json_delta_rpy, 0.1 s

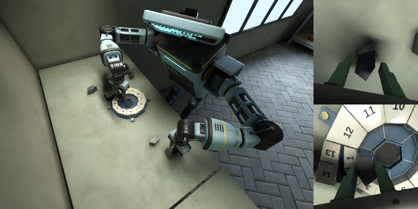R 466 -141 63, 0 0 -100, -38 92 0, 33. L 442 331 45, 1 -1 -100, -15 -99 1, 51. Base. Camera 746 449 768, -46 -43 -78, -75 65 8

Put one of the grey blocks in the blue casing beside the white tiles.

{"right": {"position": {"x": 0.1, "y": 0.0, "z": -3.4}, "grip": 0.00}, "left": {"position": {"x": 0.1, "y": 0.0, "z": -0.7}}}
